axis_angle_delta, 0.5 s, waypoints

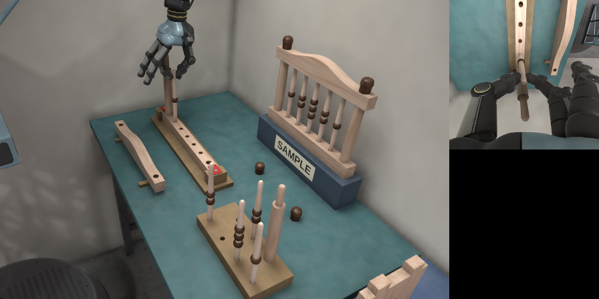R 686 74 244, -9 2 -100, -99 13 10, 4, tips 0 -17 174, 30 99 175, 0 11 177, -30 99 175. Base. Camera 145 -923 758, 49 64 -59, 81 -59 4

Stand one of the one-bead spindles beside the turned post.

position: 0.0 0.0 -0.5; rotation: -0.05 0.20 -0.98 0.1; gripper: 0.0; thumb: 0.0 -0.1 0.0; index: 0.0 0.0 0.0; middle: 0.0 -0.1 0.0; ring: 0.0 0.0 0.0
base: 0.0 0.0 0.0
